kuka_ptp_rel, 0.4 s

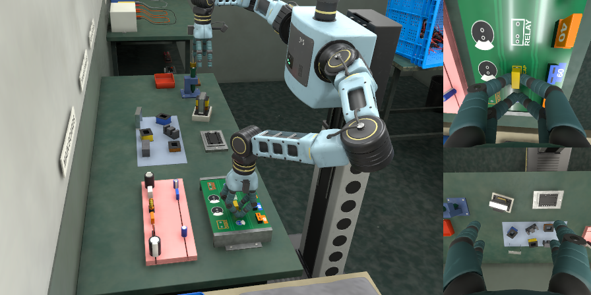R joints 116 85 -104 127 -81 98 133, 359 -323 277, 0 0 -100, 0 100 0, 112, tips 19 -66 131, 19 66 131, -19 66 131, -19 -66 131. L joints 50 78 -79 127 -117 71 -126, 347 286 59, 5 0 -100, -100 -1 -5, 5, tips 18 9 130, 19 -13 131, -19 -4 130, -19 6 130. Torso joints 746. Base. Camera 596 1181 826, -18 -83 -52, -98 19 4

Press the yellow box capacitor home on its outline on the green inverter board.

L: PTP_REL {A1 -0.19, A2 -0.30, A3 -0.14, A4 -0.44, A5 -0.24, A6 -0.25, A7 -0.04}
L: GRIP(0.0)
L: SET_thumb({thumb_x 1.0, thumb_y -1.1, thumb_z -1.1})
L: SET_index({index_x -1.0, index_y -1.8, index_z 1.5})
